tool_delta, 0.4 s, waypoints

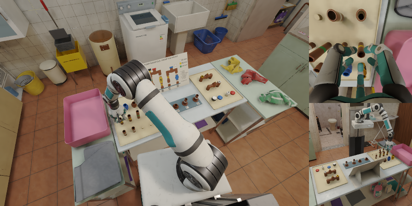R -255 870 472, 0 100 0, -85 1 53, 40, tips 0 -28 147, 27 -9 147, 16 23 147, -17 23 147, -27 -9 146. Base. Camera 977, 0 82 57, 100 0 0

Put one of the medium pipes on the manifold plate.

R500500502500500500497t500502500i498501500m499497500r501498500l501500501 B500500500
